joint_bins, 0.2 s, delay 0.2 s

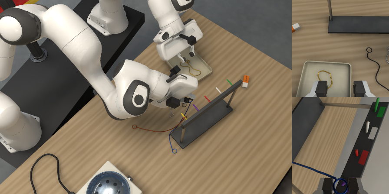R joints 87 44 -70 119 -46 -28 -194, 640 18 213, 78 32 -54, 48 26 84, 19. L joints 97 -50 -94 147 -136 27 -92, 540 220 150, 71 -29 -64, -37 -93 0, 33. Camera 782 -449 1162, -26 37 -89, 86 51 -4

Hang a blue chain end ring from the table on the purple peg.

120 130 133 122 126 127 129 42 128 128 128 128 128 128 128 105
